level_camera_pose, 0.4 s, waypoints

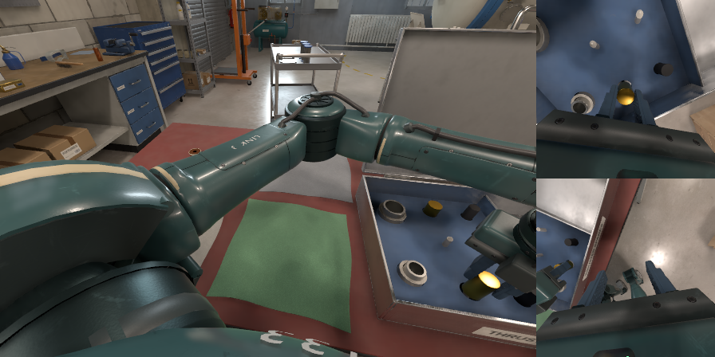R 413 245 -20, 16 98 9, 44 1 -90, 68. L 344 344 159, 13 99 11, 61 1 -79, 28. Base. Head 43 40. Camera 414, 0 64 77, 100 0 0
R603561245516598509544501410068 L586586290513599511561501421028 B500500500 E500500

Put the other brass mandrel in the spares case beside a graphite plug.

L586588290513599511561501421024
